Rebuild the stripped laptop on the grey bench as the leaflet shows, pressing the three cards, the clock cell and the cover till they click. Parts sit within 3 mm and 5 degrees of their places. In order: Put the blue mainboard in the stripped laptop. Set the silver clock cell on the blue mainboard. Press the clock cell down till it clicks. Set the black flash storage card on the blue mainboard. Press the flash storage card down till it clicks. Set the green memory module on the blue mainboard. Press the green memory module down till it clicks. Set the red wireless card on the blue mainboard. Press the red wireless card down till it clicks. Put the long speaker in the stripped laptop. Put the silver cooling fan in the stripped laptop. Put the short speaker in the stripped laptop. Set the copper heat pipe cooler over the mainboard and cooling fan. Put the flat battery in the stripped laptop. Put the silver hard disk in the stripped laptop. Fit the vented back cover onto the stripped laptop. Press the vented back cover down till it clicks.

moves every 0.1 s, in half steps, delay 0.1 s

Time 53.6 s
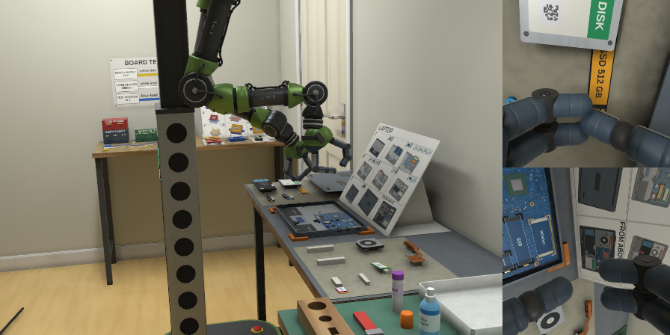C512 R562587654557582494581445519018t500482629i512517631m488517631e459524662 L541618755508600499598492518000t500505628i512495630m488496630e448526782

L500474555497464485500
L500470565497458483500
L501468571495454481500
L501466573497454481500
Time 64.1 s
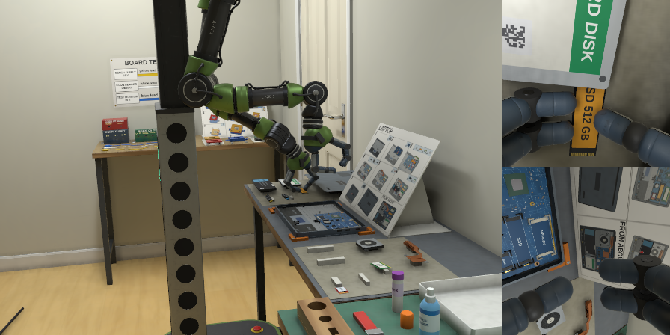C512 R562587654557582494581445519018t500482629i512517631m488517631e459524662 L543629758509600502598491520012t500514630i512485630m488485630e454528778

L498486500
L495468495498502500500
L490452488498504502500
L483444481
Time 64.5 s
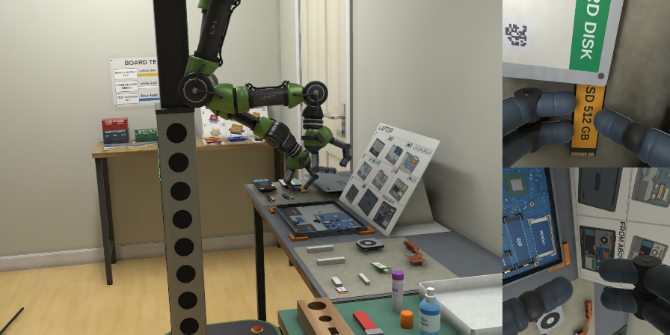C512 R562587654557582494581445519018t500482629i512517631m488517631e459524662 L543627758509600502598491520012t500514629i512485631m488485630e453528779

L482444476496506499500
L483460481
L490476488
hold
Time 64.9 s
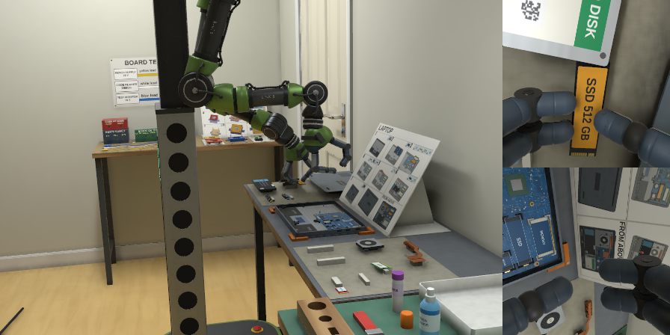C512 R562587654557582494581445519018t500482629i512517631m488517631e459524662 L541619755509600500598491517012t500514629i512485631m488485630e448526782

hold
hold
hold
B500498500
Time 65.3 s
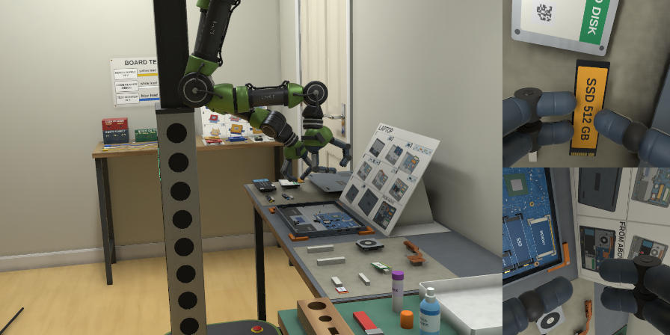C512 R562587654557582494581445519018t500482629i512517631m488517631e459524662 L540618754509600499598491517012t500514629i512485631m488485630e447526783

B500492500
B500484500
B500475500
B500466500
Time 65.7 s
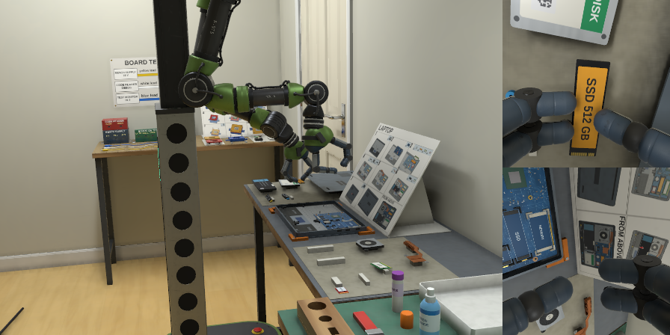C512 R563586651557582493581445519018t500482629i512517631m488517631e460524659 L541618751509600499598492517012t500514629i512485631m488485630e448526780

B500458500
B500451500
B501445500
B501440500
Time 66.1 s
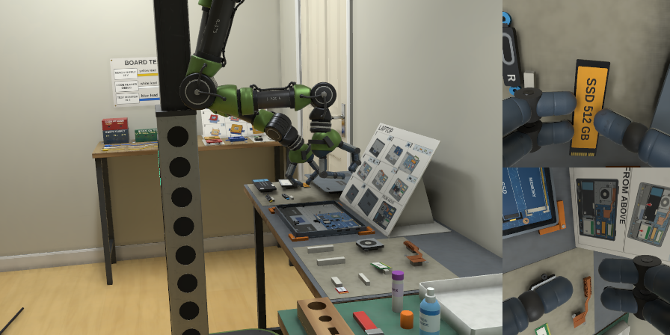C512 R566587632557582493581445519018t500482629i512517631m488517631e462524644 L544618732509600499598491517012t500514629i512485631m488485630e451526764

B500436500
B500433500
B500431500
B500430499
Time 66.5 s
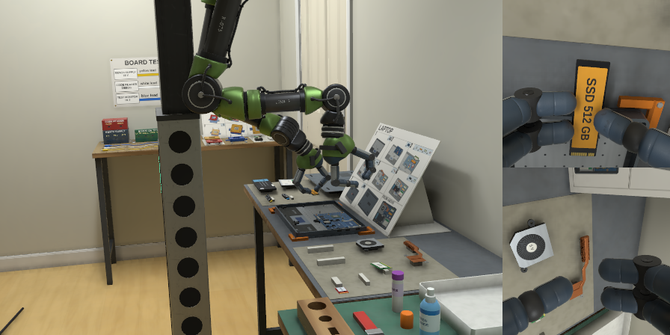C512 R571587606557582493581445519018t500482629i512517631m488517631e467524618 L549618706509600499598491517012t500514629i512485631m488485630e455526738

B500430499
B501432500
B501435500
B500439500
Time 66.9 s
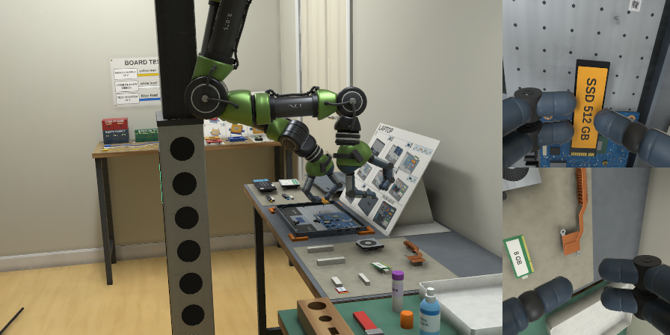C512 R576587577557582494581445519018t500482629i512517631m488517631e472524589 L554618678509600500598491517012t500514629i512485631m488485630e460526710

B500444500
B500450500
B500457500
L499500504 B500465500
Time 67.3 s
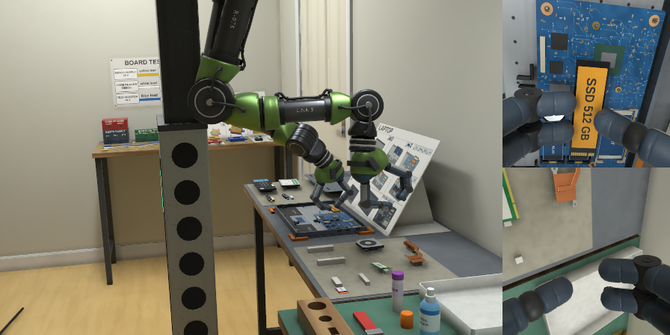C512 R579587555557582494582445519018t500482629i512517631m488517631e476524566 L558618655509600500598491517012t500514629i512485631m488485630e464526687

B500473500
B500481500
B500490500
hold
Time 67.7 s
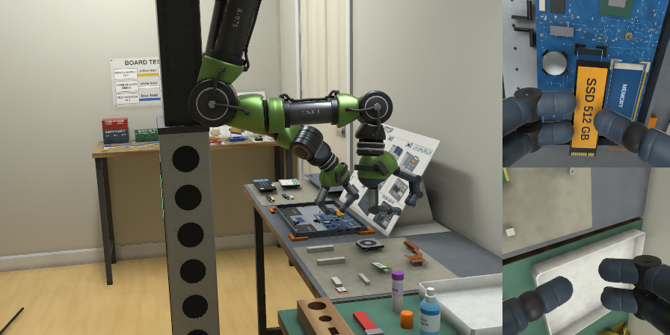C512 R581587545557582494581445519018t500482629i512517631m488517631e478524554 L559618645509600500598492517012t500514629i512485631m488485630e466526674

hold
hold
hold
Lt500496499i500505498m500504498
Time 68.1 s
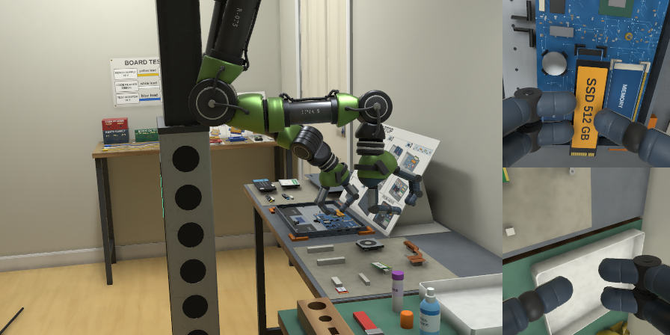C512 R581587545557582493581445519018t500482629i512517631m488517631e478524553 L559618646509600499598491517012t500514629i512485631m488485630e466526674

hold
hold
hold
hold
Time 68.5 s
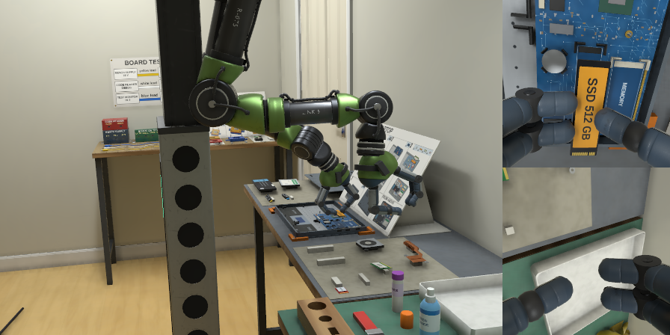C512 R581587545557582494581445519018t500482629i512517631m488517631e478524554 L559618645509600500598491517012t500514630i512486631m488485630e466526674

L499516504500500498500
L499530506503500496500
L499538504
L499534504503500496500
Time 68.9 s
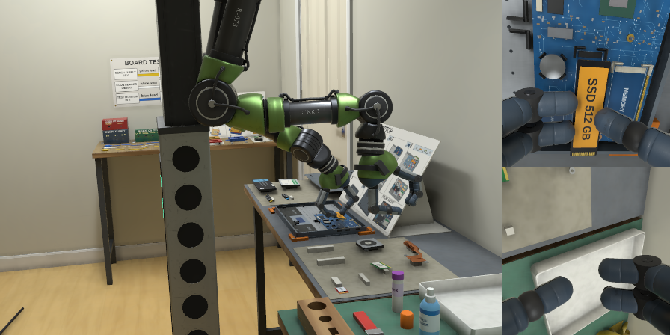C512 R581587545557582493581445519018t500482629i512517631m488517631e478524554 L559621646510600500598490517012t500514631i512486631m488485630e467526674

L498528502
L498524502
hold
hold
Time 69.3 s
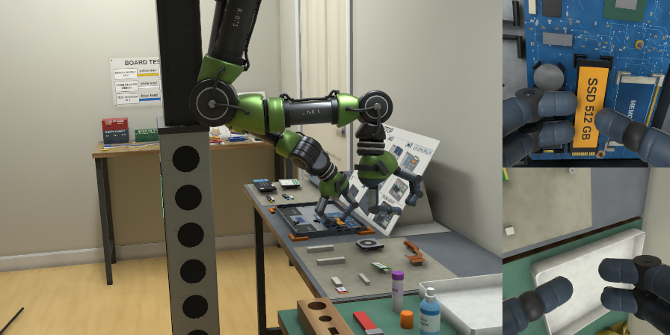C512 R581587545557582493581445519018t500482629i512517631m488517631e478524554 L559625646511599501598489517012t500514631i512486631m488485630e469527673

L500502500
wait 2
Lt500497498i500502499m500501499
Lt500501500i500501500m500501500
Lt500502500i500498500m500498500
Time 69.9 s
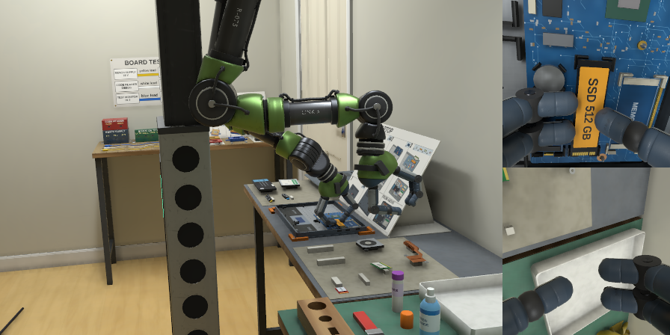C512 R581587545557582493581445519018t500482629i512517631m488517631e478524554 L559626646511599501598489517012t500515631i512486630m488486630e469527673

Lt500503500i500497500m500497500
Lt500503500m500496500
Li500497501
Li500497501
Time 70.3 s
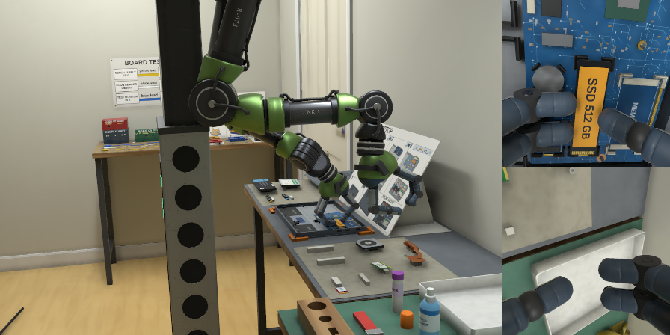C512 R581587545557582493581445519018t500482629i512517631m488517631e478524554 L559626646511599501598489517016t500517631i512485629m488484630e469527673

Li500497501m500498501
Li500497501
hold
Li500497502
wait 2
L498494502499500506500
L496490501498500514500
L494486501497500526500m500501500
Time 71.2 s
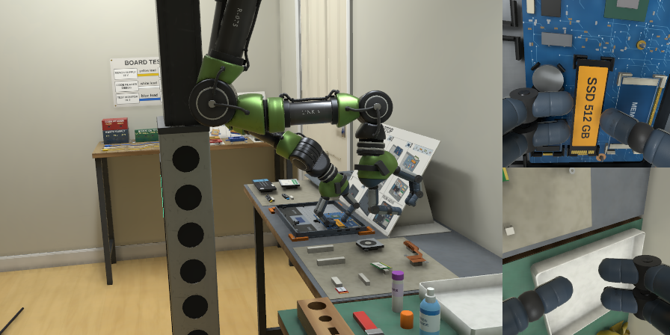C512 R581587545557582493581445519018t500482629i512517631m488517631e478524554 L559626646510599501598490517019t500518631i512482630m488482630e469527673

L492488499496500536500t500501500i500501500m500502500
L491490496492500543500t500500499i500502499
L491492496492502545500
L491496496493502539500
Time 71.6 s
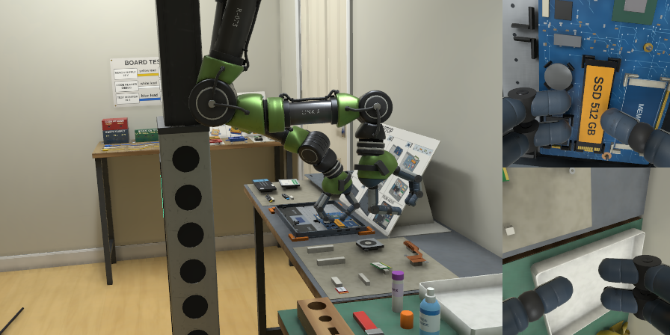C512 R581587545557582493581445519018t500482629i512517631m488517631e478524554 L558624646494600499598506517019t500519630i512481631m488483630e472528670

L492500497495502530500i500501500
L494510499497502518500
L496518499
L496526499499500504500
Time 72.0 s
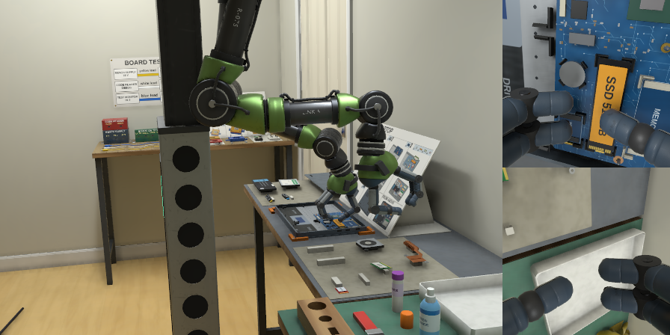C512 R581587545557582493582445519018t500482629i512517631m488517631e478524554 L556624646476597496596524516018t500518630i512483631m488483630e477529666

L496530499
L494528501
Lt500504504
Lt500507506
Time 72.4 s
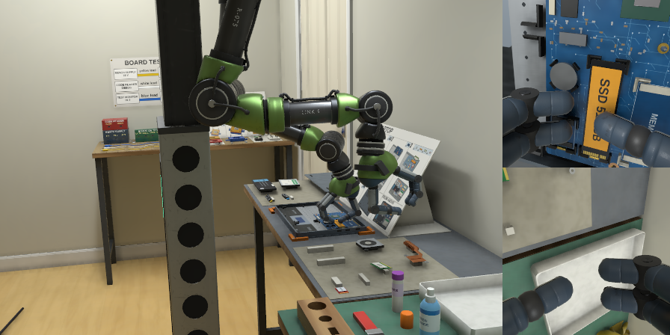C512 R581587545557582493581445519018t500482629i512517631m488517631e478524554 L557626646475597496596525516013t500513625i512483631m488483630e480529666

Lt500509508
Lt500510509
Lt500511509
R500500500500498500500t500496500i500504500m500504500 L488516500t500513510
R500502502496492501500 L488508500t500514511
R497506506491482503500 L488498500t500515511
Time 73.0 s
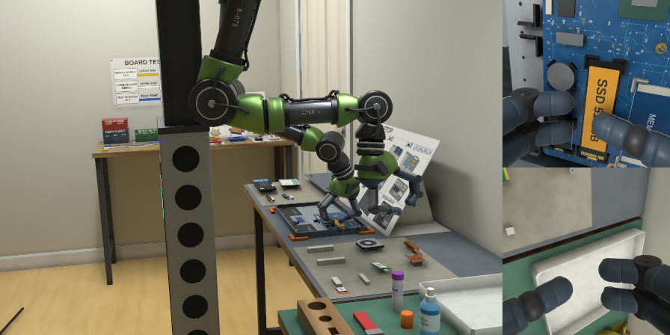C512 R581587545557582494581445519019t500481629i512518631m488518631e478524554 L557626646476597496596525516012t500513625i512483631m488483630e480529666

R497510508485472503500 L488488500500498502500t500516511
R494514509483464505500 L490482500500494500500t500516509
R496516511479460506500 L494474501501490496500
R496516511479456506500 L498468502501484492500
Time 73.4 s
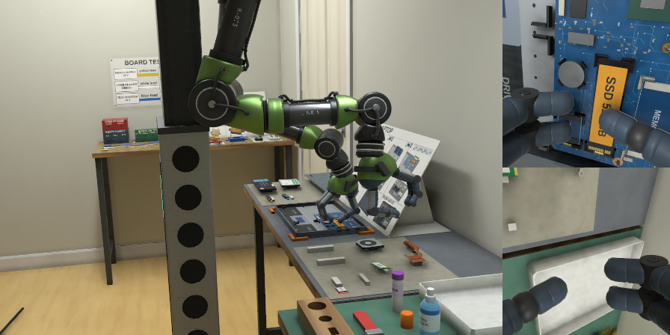C512 R580588546556583496579448532025t500478629i512521631m488521631e478524552 L556624646476597496595525516019t500519632i512483631m488483630e478529666

R496516513477456506500 L499460504502478490500t500506502
R494516511477454506500 L499454506502474488500t500494496
R492518511477454506500 L496454509502474486500t500490494
R492518511477454506500 L497458516503474484500t500490494
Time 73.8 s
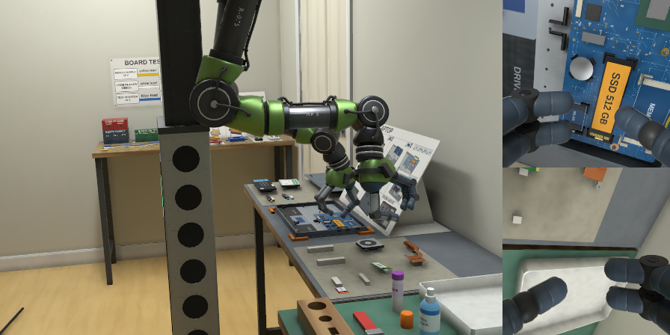C512 R580591548554584499570456556026t500478629i512521631m488521631e477524549 L556618646481598494594520526028t500528635i512483631m488483630e473528668

R494518511479456506500 L498464524503474484500
R494518511479456506500 L500470533502472486500
R494518511477456506500 L501476539504472487500
R494518511477454506500 L502478543504472487500
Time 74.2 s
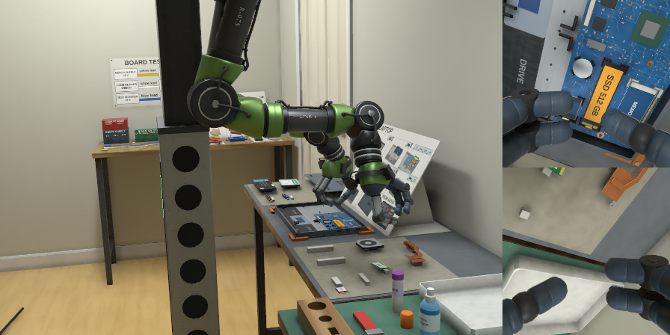C512 R579594549551586501556466576026t500478629i512521631m488521631e477524546 L556612649490599493591512540019t500519630i512483631m488483630e468527670

R494518511477454506500 L502480547505472485500
R494518513479454506500 L501480549503474484500
R494516513479454506500 L501482549503474484500
R494516513477454506500 L501482549503474484500
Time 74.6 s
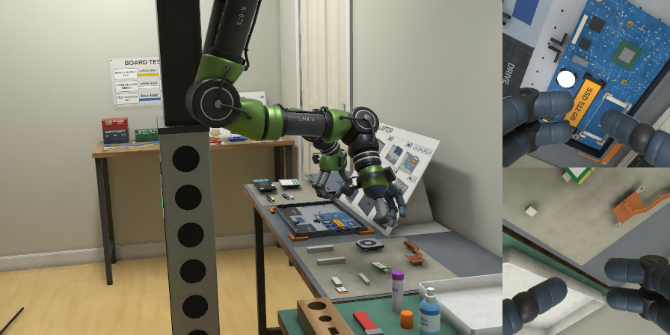C512 R578597551547588503536478591026t500478629i512521631m488521631e478523543 L557609656498600494584505553018t500519629i512483631m488483630e463525669

R494516511477454506500 L503482549505472485500
R494518511477456506500 L503482549504472487500
R494518513479456506500 L504482547504472487500
R494518513479456506500 L504482547502472486500
